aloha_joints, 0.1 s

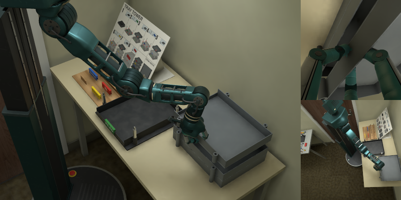R joints 8 40 55 -14 -107 -51, 600 -62 147, 28 24 -93, 71 60 37, 0, tips 0 -11 152, 6 3 151, -5 3 152. Torso joints 783. Base. Camera 513 -1141 1363, -7 73 -68, 99 10 0
[0.147, 0.700, 0.961, -0.248, -1.869, -0.897, 0.00, 0.000, -0.011, 0.152, 0.006, 0.003, 0.151, -0.005, 0.003, 0.152, 0.783, 0.000, 0.000, 0.000]

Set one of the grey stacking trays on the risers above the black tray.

[0.155, 0.683, 1.003, -0.238, -1.876, -0.915, 0.28, 0.000, 0.021, 0.130, -0.028, -0.017, 0.117, 0.030, -0.017, 0.116, 0.783, 0.000, 0.000, 0.000]
